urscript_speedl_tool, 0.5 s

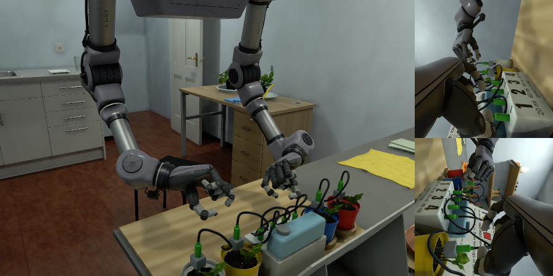R 43 367 584, 63 51 -59, 77 -35 53, 15, tips 13 25 108, 23 66 110, 5 44 67, -12 41 60, -27 39 54. L 211 410 714, 9 56 -82, 87 35 34, 20, tips 16 -22 108, 23 -70 109, 5 -43 74, -11 -40 66, -27 -37 59. Base. Camera 541, 0 32 95, 100 -1 0

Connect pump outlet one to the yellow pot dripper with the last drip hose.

speedl(in_tool([0.038, -0.013, -0.160, 0.19, 0.58, 0.12]), a=5) # right
rq_move(205) # right
set_thumb([0.001, 0.002, 0.000]) # right
set_index([0.000, 0.000, 0.000]) # right
set_middle([0.000, -0.002, 0.008]) # right
set_ring([0.001, -0.003, 0.010]) # right
set_little([0.001, -0.002, 0.009]) # right
speedl(in_tool([0.059, -0.026, -0.150, -0.09, 0.57, -0.25]), a=5) # left
rq_move(202) # left
set_thumb([0.000, 0.000, 0.000]) # left
set_index([0.000, 0.000, 0.000]) # left
set_middle([0.000, 0.000, 0.000]) # left
set_ring([0.000, 0.000, 0.000]) # left
set_little([0.000, 0.000, 0.000]) # left
set_base([0.000, 0.000, 0.000])
